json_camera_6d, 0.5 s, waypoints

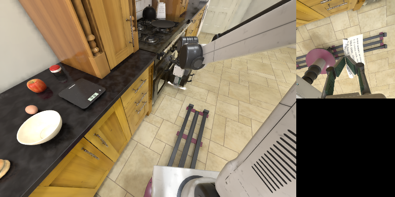R 176 -80 690, 0 64 77, 57 -63 53, 3. Base. Head 5 50. Camera 1385, 0 -64 -77
{"arm": {"position": [0.176, -0.080, 0.690], "rotation": [-0.825, -0.434, 0.362, 0.565, -0.631, 0.532], "gripper": 0.003}, "base": [0.000, 0.000, 0.000], "head": [0.087, 0.872]}

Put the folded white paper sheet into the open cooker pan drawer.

{"arm": {"position": [0.176, -0.080, 0.691], "rotation": [-0.825, -0.434, 0.363, 0.566, -0.631, 0.531], "gripper": 0.005}, "base": [0.020, -0.009, 0.000], "head": [0.087, 0.872]}
